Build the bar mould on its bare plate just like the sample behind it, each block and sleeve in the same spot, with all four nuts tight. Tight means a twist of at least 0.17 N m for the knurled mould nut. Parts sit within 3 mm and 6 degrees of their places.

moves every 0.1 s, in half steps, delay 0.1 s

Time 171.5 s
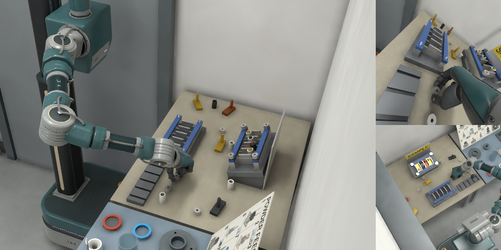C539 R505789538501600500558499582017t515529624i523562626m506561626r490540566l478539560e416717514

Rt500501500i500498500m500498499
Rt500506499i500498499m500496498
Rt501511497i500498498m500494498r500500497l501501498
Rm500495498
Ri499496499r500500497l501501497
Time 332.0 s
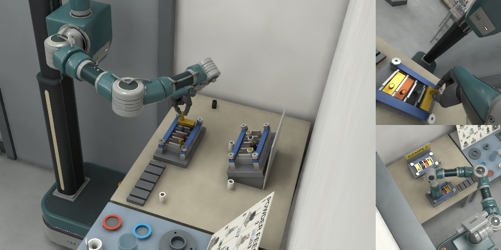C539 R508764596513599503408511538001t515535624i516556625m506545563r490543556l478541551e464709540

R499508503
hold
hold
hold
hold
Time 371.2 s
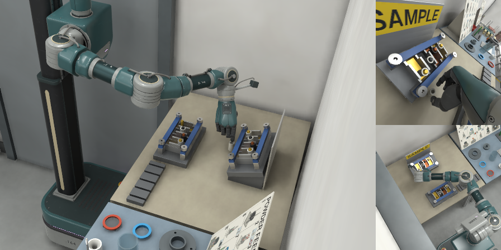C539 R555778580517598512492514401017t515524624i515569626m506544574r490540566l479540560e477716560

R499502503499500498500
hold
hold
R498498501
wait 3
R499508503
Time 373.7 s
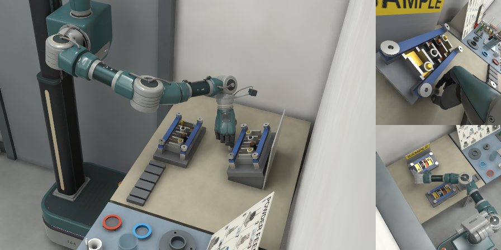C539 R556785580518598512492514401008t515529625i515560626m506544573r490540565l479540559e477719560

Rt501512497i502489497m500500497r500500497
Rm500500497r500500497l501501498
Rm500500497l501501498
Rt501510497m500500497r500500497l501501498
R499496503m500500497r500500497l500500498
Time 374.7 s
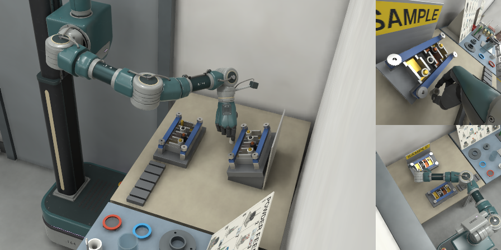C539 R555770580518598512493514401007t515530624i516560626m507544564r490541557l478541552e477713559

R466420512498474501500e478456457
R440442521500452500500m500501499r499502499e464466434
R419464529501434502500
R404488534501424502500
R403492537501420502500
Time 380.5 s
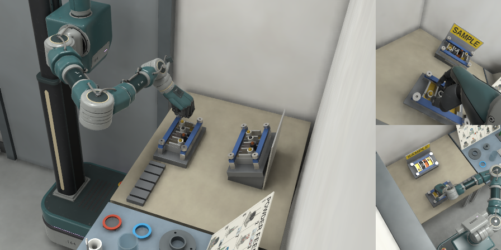C539 R507761594502599517595503469017t515524624i515569625m506543574r490540566l478539559e441706522

R465446425492484501500
R457458409490480501500
R454468402489478500500
R454472400489478500500
R452472402489478500500
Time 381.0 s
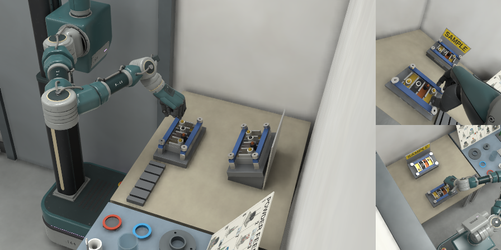C539 R497751571500600509599501484017t515524624i515569625m506543574r490540566l478539559e413702513

R455470403487478500500
R458474413489480500500
R466480429491484499500
R478488457495488498500
R491494482
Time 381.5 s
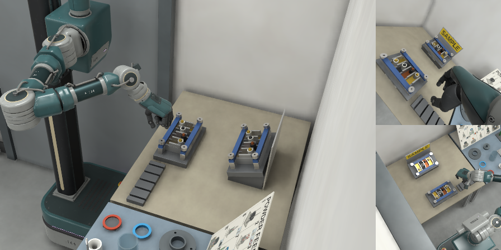C539 R488745551501600501600499500017t515524624i515569625m506543574r490540566l478539559e390703513

R497498497
hold
hold
hold
hold
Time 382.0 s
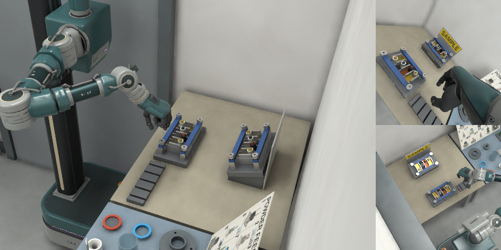C539 R488745550501600501600499501017t515524624i515569625m506543574r490540566l478539559e389703513

hold
hold
hold
hold
hold
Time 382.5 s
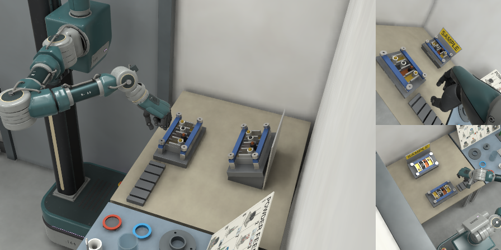C539 R488745550501600501600499500017t515524624i515569625m506543574r490540566l478539559e389703513

done
